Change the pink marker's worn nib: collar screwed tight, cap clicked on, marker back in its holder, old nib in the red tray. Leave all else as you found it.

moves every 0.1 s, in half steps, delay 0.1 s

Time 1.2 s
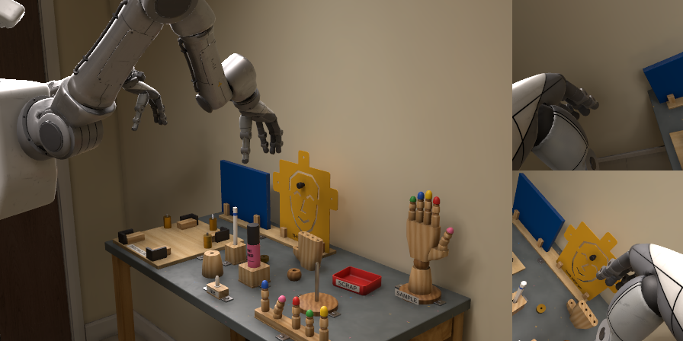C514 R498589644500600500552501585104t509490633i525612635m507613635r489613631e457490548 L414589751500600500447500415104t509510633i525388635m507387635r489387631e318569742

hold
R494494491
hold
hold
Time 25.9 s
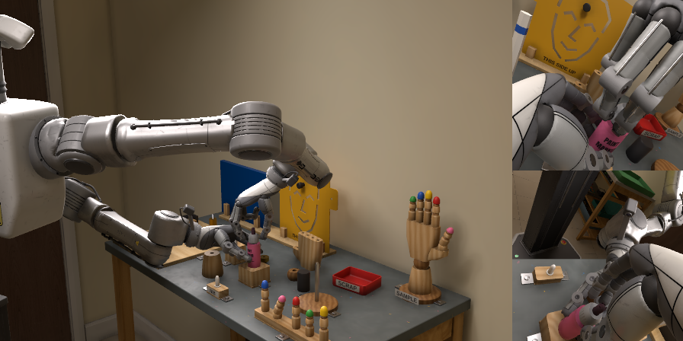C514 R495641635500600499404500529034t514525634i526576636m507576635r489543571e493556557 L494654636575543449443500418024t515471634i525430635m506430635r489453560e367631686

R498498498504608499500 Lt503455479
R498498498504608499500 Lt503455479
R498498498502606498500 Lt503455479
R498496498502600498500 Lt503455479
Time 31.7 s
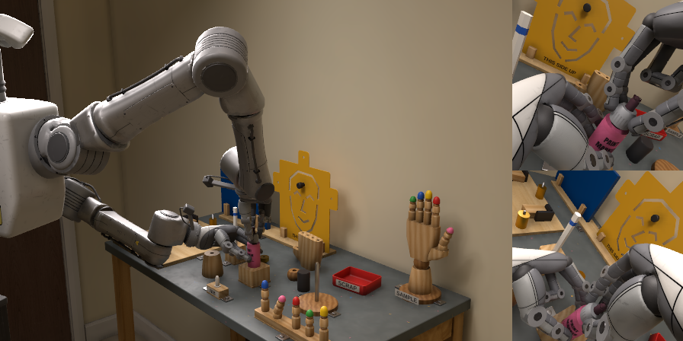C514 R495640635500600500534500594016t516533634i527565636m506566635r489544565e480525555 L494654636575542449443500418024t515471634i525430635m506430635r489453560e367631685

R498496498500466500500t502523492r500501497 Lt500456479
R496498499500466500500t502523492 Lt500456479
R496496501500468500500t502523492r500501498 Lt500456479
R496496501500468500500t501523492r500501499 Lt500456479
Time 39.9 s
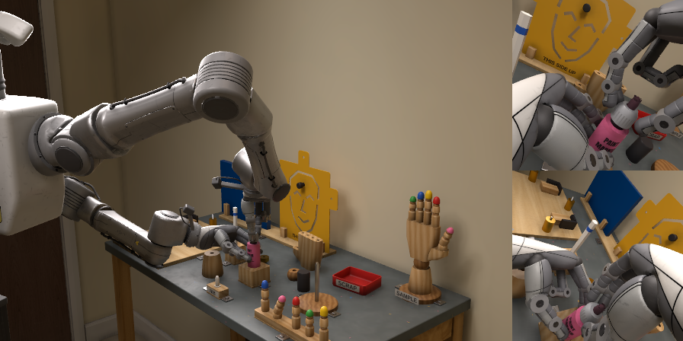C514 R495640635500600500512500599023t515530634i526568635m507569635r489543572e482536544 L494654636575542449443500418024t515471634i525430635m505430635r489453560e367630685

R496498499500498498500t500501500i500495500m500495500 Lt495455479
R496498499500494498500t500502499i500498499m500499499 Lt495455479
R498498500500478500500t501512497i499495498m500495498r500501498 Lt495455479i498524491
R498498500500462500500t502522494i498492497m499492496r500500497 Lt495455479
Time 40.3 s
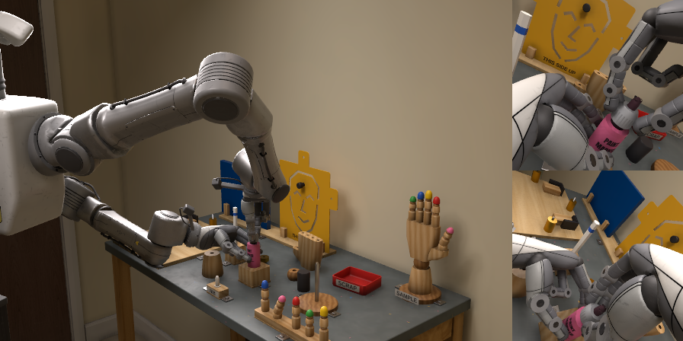C514 R495640635500600501510499599020t515529634i526565636m507566636r489543572e482536544 L494654636575542449443500418024t515471634i525430635m505430635r489453560e367630685

R496496501500438500500t502524492i498489496m499489495 Lt495455479i498523491
R496496501498414500500t502523492i498488496m499489495r500500497 Lt495456479
R496496501500400500500t502523493r500500497 Lt495456478i496522491
R498496500500396500500t502522493r500500497 Lt495456478
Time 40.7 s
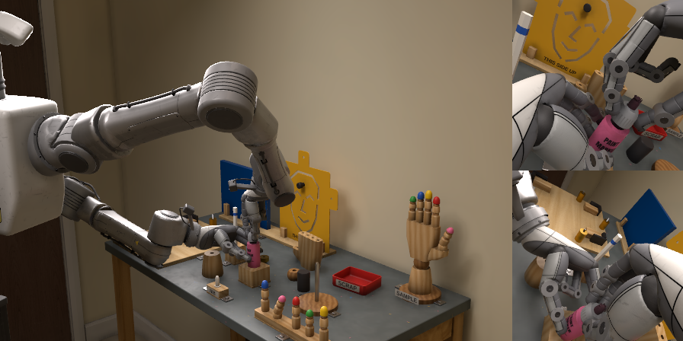C514 R494640635500600500468500595017t516533633i526565635m506566635r489543568e485541545 L494654636575543449444500417024t515471634i528430635m505430635r489453560e367630685

R498496500500394498500t502523493r500501497 Lt495456479
R498498498498394498500t502523492r500501497 Lt495456479
R498496498498394500500t502523492r500501497 Lt495456479
R498496500496394499500t502523492r500501497e534554578 Lt495456479
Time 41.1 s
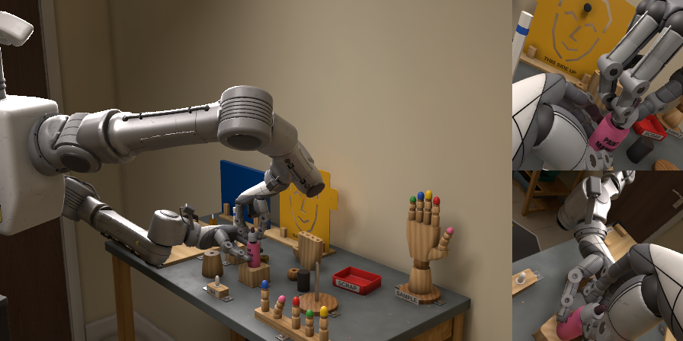C514 R494640635500600501411500546017t516532634i526565635m506566635r489544564e492553554 L494654636575543449444500417024t515471633i528430635m505430635r489453560e367630685

R498498500496394499500t502523492 Lt495456479
R496496499496394497500t501523493r500501498 Lt495456479
R498496500498394498500t501522493r500501498 Lt495456479
R498498498498392498500t501523492r500501499 Lt495456479
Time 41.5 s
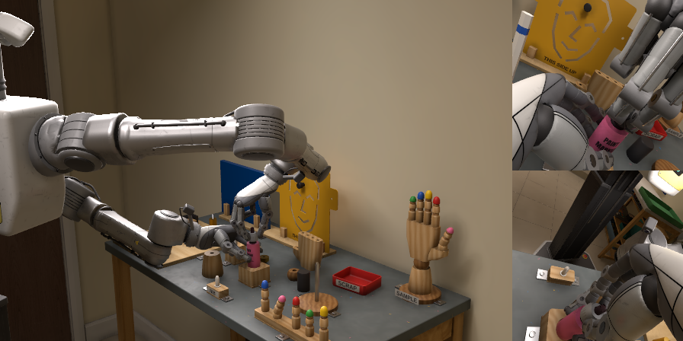C514 R494640635500600501404500472017t516532634i526565635m506566635r489545561e498562569 L494654636575542449443500418024t515471633i528431635m505430635r489453560e367630685

R498498498496394497500t501523492 Lt495456479i495522491
R498496500496396497500t501523492e507500550 Lt495456479
R498498500498396498500t501523492i498488496 Lt495456479
R498498500498394498500t501523492 Lt495456479
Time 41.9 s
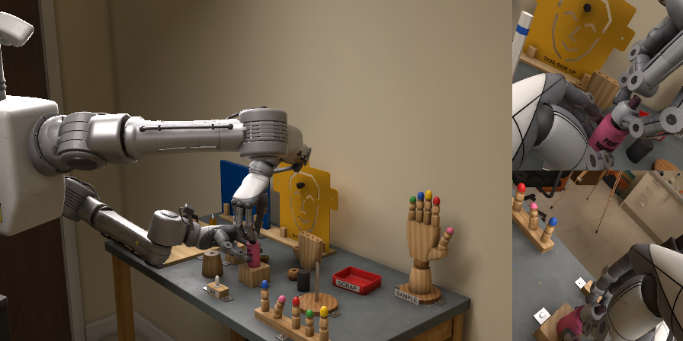C514 R494640635499600501451500413017t516532634i526565635m506566635r489546560e500564580 L494654636575542449443500418024t515471633i528431635m505430635r489453560e367630685

R498498498499394496500t501523492 Lt495456479
R500496500501394496500t501523492 Lt495456479
R500496500500394498500t501523492 Lt495456479
R500496500500394498500t501523492 Lt495456479i495523491
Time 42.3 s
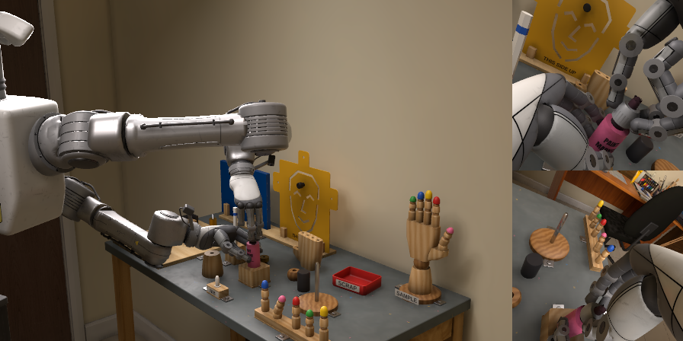C514 R494640635499600500534500406017t516533634i526565635m506566635r489546560e500560582 L494654636575542449443500418024t515471633i528431635m505430635r489453560e367630685

R498496500500394498500t501523492 Lt495456479
R498496500500394498500t501523492 Lt495456479
R498496500502394498500t501523492 Lt495456479
R498498500502396498500t501522492 Lt495456479
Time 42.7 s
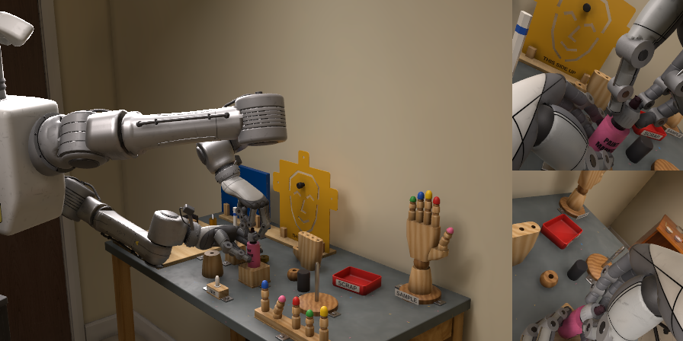C514 R495639635499600499585500448016t516533634i526565635m506566635r489546560e499555575 L494654636575542449443500418024t515471633i527431635m505430635r489453560e367630685

R498496500502406498500t500522492 Lt495456479
R498496500502424498500t500522492 Lt495456479
R498494500502452498500t500522493 Lt495456479
R498490502502478498500t500522493 Lt495456479
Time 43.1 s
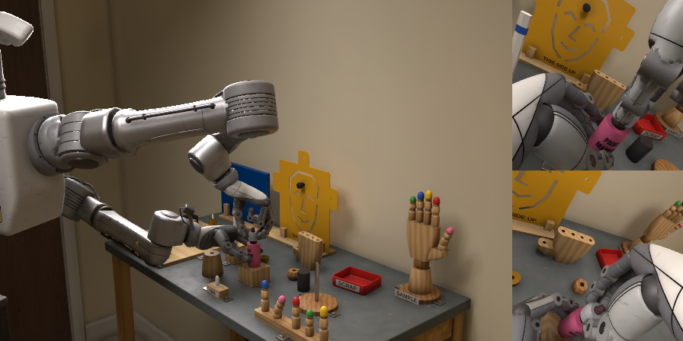C514 R495639635500600499599500512016t516533634i526565635m506566635r489546560e493548560 L494654636575543449443500418024t515471633i527430635m505430635r489453560e367630685

R498490502t500522493 Lt495456479
R498494502502500500500t500523492 Lt495456479i495524490
Rt500523492m500490496 Lt495456479
Rt500523492 Lt495456479m501521490
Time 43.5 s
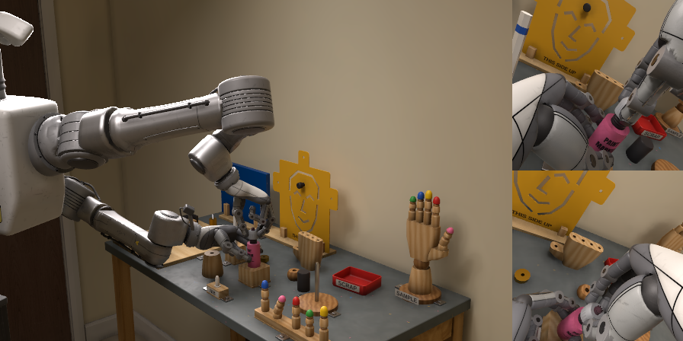C514 R495638635500600500598500521017t516532634i526565635m506566635r489546560e492546557 L494654636575542449443500418024t515471633i526430635m505430635r489453560e367630685

Rt500523492 Lt495456479i497525490
R498488498t500523492 Lt495456479
R498476500t500523493 Lt495456479m498520491
R496460499t500523493 Lt495456479i496524490m497519492
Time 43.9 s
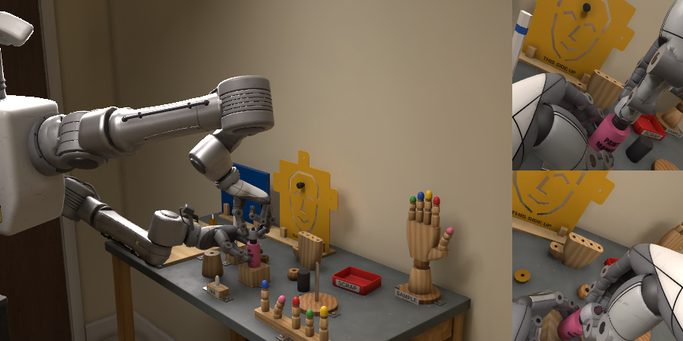C514 R495638635500600500598500521017t516532634i526565635m507566635r489546560e491545556 L494654636575543449443500418024t515471633i526431635m509430635r489453560e367630685

R496450499t500523492 Lt495456479
R498432498500502500500t500523492 Lt495456479m498520491
R501414496500506500500t500523492 Lt495456479
R515446486500510500500t500523492 Lt495456479
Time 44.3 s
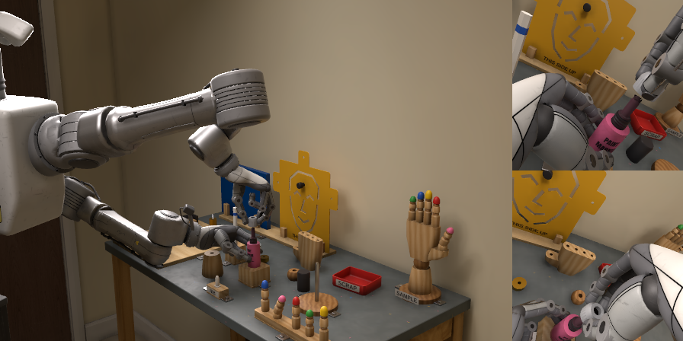C514 R495628635500600500598500520017t516533634i526565635m507566635r489546560e488541552 L494654636575543449443500418024t515471633i525430635m507430635r489453560e367630685

R536512470500510500500t500522492 Lt495456479
R548566460500510500500t500522492 Lt495456479
R545588457500510500500t500522492 Lt495456479
R529594455500508500500t500522492 Lt495456479
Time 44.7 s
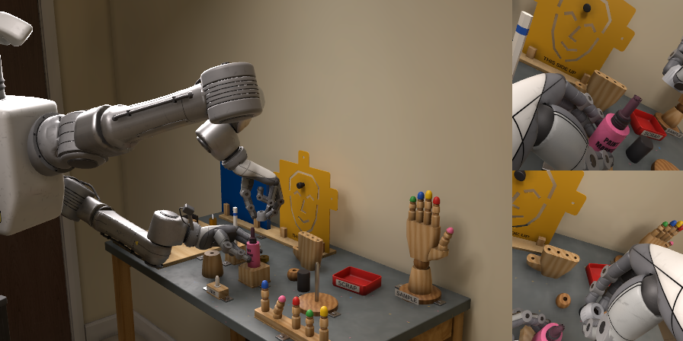C514 R501627630500600500599500513017t516533634i526565635m507566635r489546560e486539548 L494654636575542449443500418024t515471633i525430635m507430635r489453560e367630685

R509596451500508498500t500522492 Lt495456479
R490596447500508498500t500522492 Lt495456479
R475594447500508498500t500522492 Lt495456479
R468588451500508500500t499522493 Lt495456479
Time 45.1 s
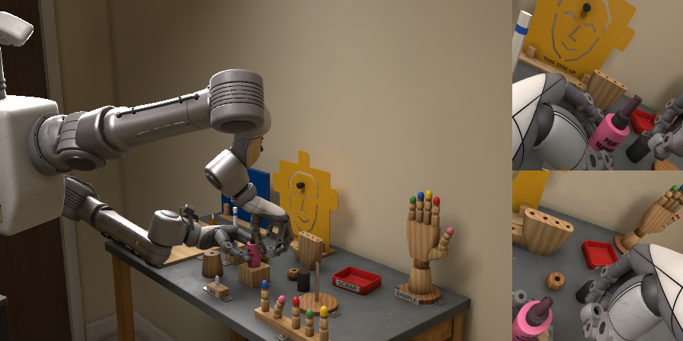C514 R505648620500600500600500507017t516533634i526565635m507566635r489546560e488543550 L494654636575543449443500418024t515471633i525430635m507430635r489453560e367630685

R466580455500508500500t499522493e520538524 Lt495456479
R473564469t499522493e518534524 Lt495456479
R485546483t499523492e514532523 Lt495456479
R493526493500502500500t499523492e509520516 Lt495456479
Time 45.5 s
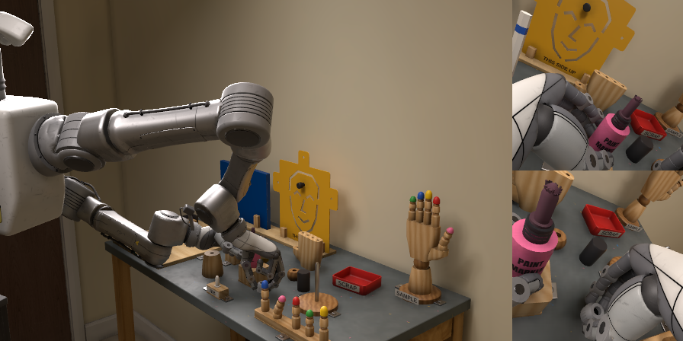C514 R499666611500600500600500503017t516532634i526565635m507566635r489546560e492552555 L494654636575543449443500418024t515471633i525430635m507430635r489453560e367630685

R496508497t499523492 Lt495456479
Rt499523492 Lt495456479
R496500499498500500500t499523492i497487495 Lt495456479
Rt499523492 Lt495456479
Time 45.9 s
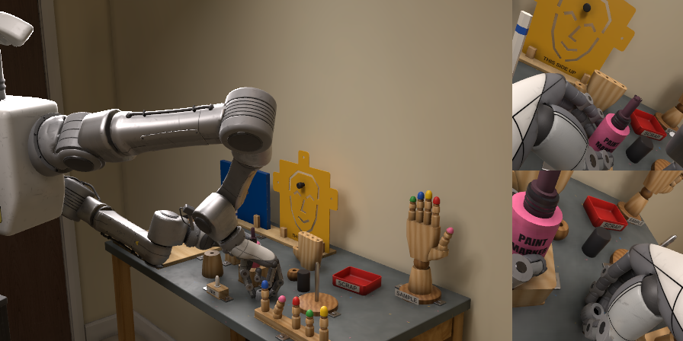C514 R499668610500600501600500502017t516533634i526565635m507566635r489546560e493553556 L494654636575542449443500418024t515471633i525430635m507430635r489453560e367630685

Rt499523492 Lt495456479
Rt499522493i498488496 Lt495456479
Rt499511497i499494498m500495498 Lt495456479
Rt500499500i501500500m500499500 Lt495456479
R498498500500502500500i500501500m500501500 Lt495456479m499521490
Lt495456479
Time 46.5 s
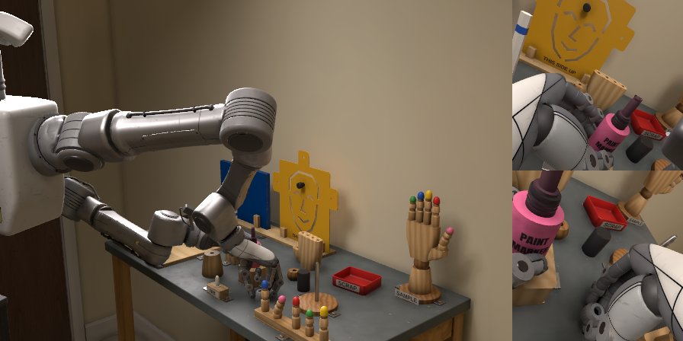C514 R499668610500600500600500502018t515531634i526565635m507566635r489546560e493553556 L494654636575543449443500418024t515471633i525430635m507430635r489453560e367630685

R498498502500502500500t500500499i499501500m500501500 Lt495456479
Rt500499500i500502500m500502500 Lt495456479m498520491
R498490500500502500500t499495500i500506500m500507500r500500501 Lt495456479
R498476500t499493500i500510500m500509500r500498505 Lt495456479
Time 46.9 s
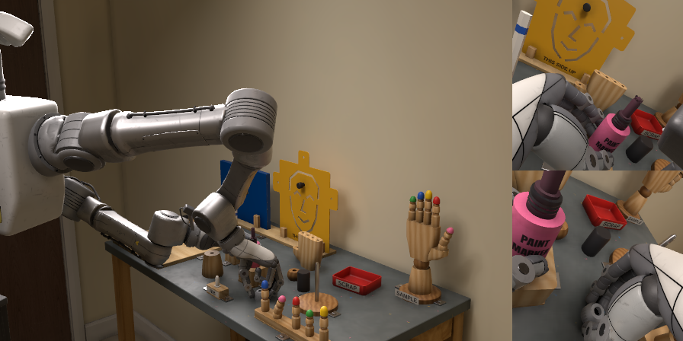C514 R499668610500600500600500500022t515529634i526567635m507568635r489546560e493553556 L494654636575543449443500418024t515471633i525431635m508430635r489453560e367630685

R498456500500504498500t499496500i500507500m500506500r500497507 Lt495456479i497524490
R496436499500510500500t500499500r500497507 Lt495456479
R496418499500516500500t500502500r500499506 Lt495456479
R498404500500520500500 Lt495456480i495523491
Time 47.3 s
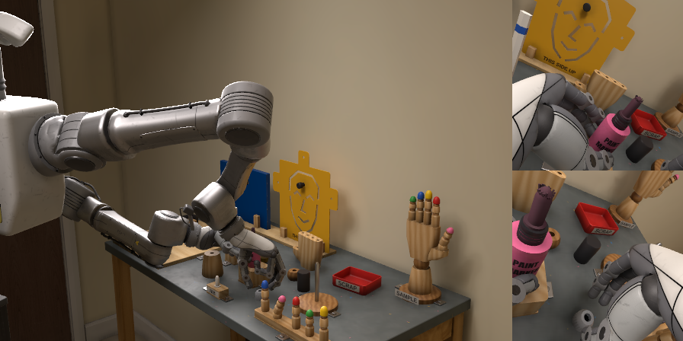C514 R499658610500600500600500495035t514525634i526575635m507576635r489543568e489546551 L494654636575543449443500418024t515471633i527431635m508430635r489453560e367630685

R498398500500522500500 Lt495456480i495522491
R498396500500522500500r500500501 Lt495456480i495523491
R494402511500524500500 Lt495456479i496523490
R492408531500528502500 Lt495456479
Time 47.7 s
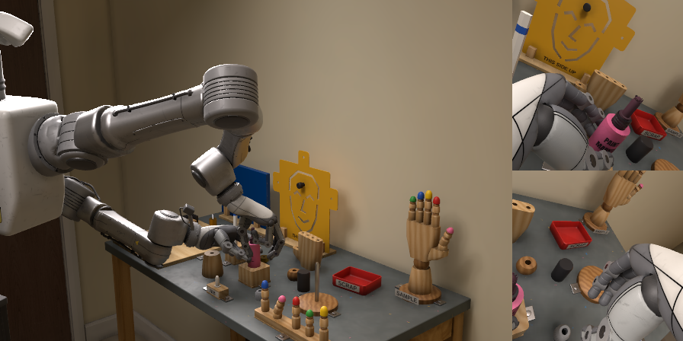C514 R499637610501600500598499479033t515526634i526575635m507576635r489543571e483538545 L494654636575542449443500418024t515471633i526431635m508430635r489453560e367630685

R489430557500530502500 Lt496456479
R485460583500528500500 Lt496456479
R483484590500524500500 Lt496456480
R484496586500520500500 Lt496456480
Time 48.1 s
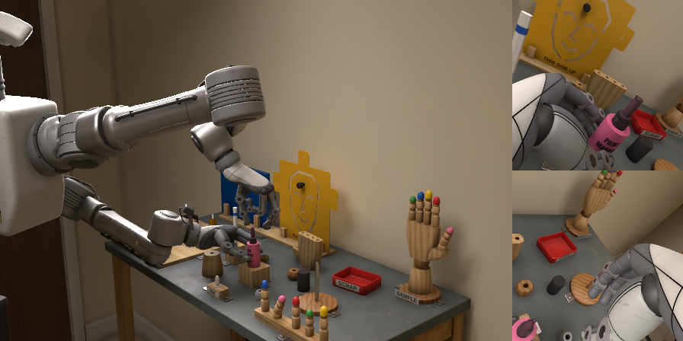C514 R497625621500600500592500462033t515526634i526575635m507576635r489543571e489542553 L494654636575543449443500418024t515471633i527431635m508430635r489453560e367630685

R486506563500514500500e531528583 Lt496456480
R489516535500508500500e519520552 Lt496456479
R494514511e508512524 Lt496456479
R496508501 Lt496456479
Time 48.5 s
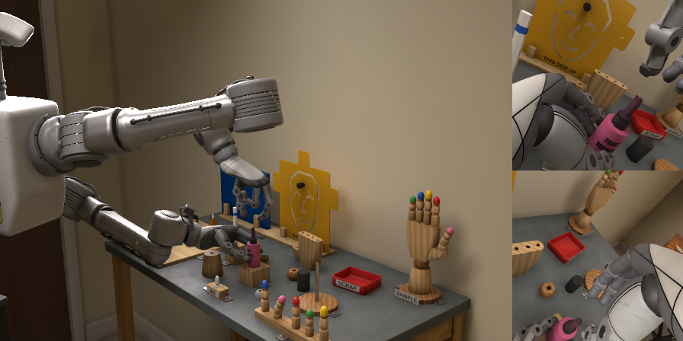C514 R495626635500600500588500452033t515526634i526575635m507576635r489543571e496548570 L494654636575543449443500418024t515471633i527431635m508430635r489453560e367630685

Lt496456479m498521490
Lt496456479
Rt500499500 Lt496456479
R496502499t500503500i500496500m500496500 Lt496456479
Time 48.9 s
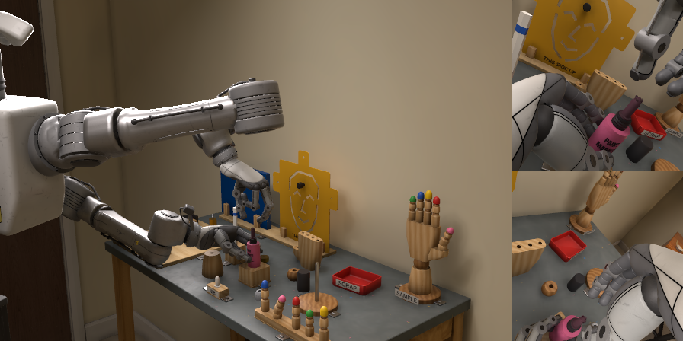C514 R495628635500600500587500452033t515526634i526575635m507576635r489543571e497549571 L494654636575543449443500418024t515471633i527431635m506430635r489453560e367630685

R496508497t501504500i500495500m500495500 Lt496456479
R498518498i500495500 Lt496456479
R498524500t500503500i500495500m500495500 Lt496456479
R496526499t500503501i500495500m500495500 Lt496456479
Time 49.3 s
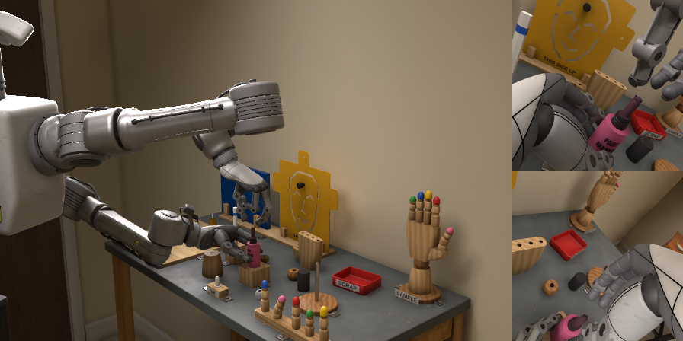C514 R495631635500600500587500452025t515530634i526570635m507571635r489543571e497550572 L494654636575543449443500418024t515471633i527431635m506430635r489453560e367630685

R496526499i500495500m500495500 Lt496456479
R496520497t501503500i500495500m500495500 Lt496456479
R498512500t501505500i500495500m500495500 Lt496456479
R498506500t501506500i500494500m500495500 Lt496456479
